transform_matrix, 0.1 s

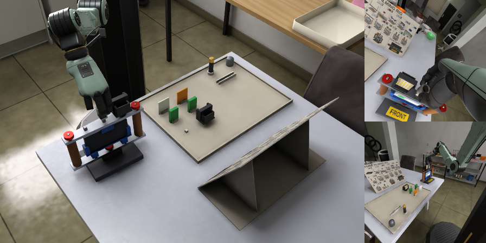R 620 56 997, -2 1 -100, 89 46 -1, 21, tips 20 35 148, 31 74 150, 8 76 150, -13 52 67. Base. Camera 1455 265 1778, -70 3 -71, 4 100 1
matrix: -0.464 0.886 -0.019 0.620 0.886 0.464 0.015 0.056 0.022 -0.010 -1.000 0.997; gripper: 0.021; thumb: 0.020 0.035 0.148; index: 0.031 0.074 0.150; middle: 0.008 0.076 0.150; ring: -0.013 0.052 0.067
base: 0.000 0.000 0.000

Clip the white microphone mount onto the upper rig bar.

matrix: -0.479 0.878 -0.020 0.620 0.877 0.479 0.014 0.056 0.022 -0.010 -1.000 0.992; gripper: 0.006; thumb: 0.025 0.067 0.136; index: 0.028 0.056 0.144; middle: 0.007 0.059 0.143; ring: -0.013 0.051 0.068
